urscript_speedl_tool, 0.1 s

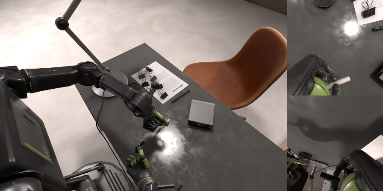R -72 662 271, -22 -26 94, -33 93 18, 1, tips 18 34 107, 19 55 108, 6 45 64, -10 42 57, -22 41 52. L 50 688 370, 73 65 -23, 53 -74 -42, 0, tips 18 -34 106, 19 -54 108, 7 -45 63, -10 -43 56, -22 -42 51. Camera 774, -5 78 62, 100 7 0

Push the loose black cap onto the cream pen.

speedl(in_tool([0.000, 0.000, 0.000, 0.00, 0.00, 0.00]), a=5) # right
rq_move(255) # right
set_thumb([0.000, 0.000, 0.000]) # right
set_index([0.000, 0.000, 0.000]) # right
set_middle([0.000, 0.000, 0.000]) # right
set_ring([0.000, 0.000, 0.000]) # right
set_little([0.000, 0.000, 0.000]) # right
speedl(in_tool([0.000, 0.000, 0.000, 0.00, 0.00, 0.00]), a=5) # left
rq_move(255) # left
set_thumb([0.000, 0.000, 0.000]) # left
set_index([0.000, 0.000, 0.000]) # left
set_middle([0.000, 0.000, 0.000]) # left
set_ring([0.000, 0.000, 0.000]) # left
set_little([0.000, 0.000, 0.000]) # left
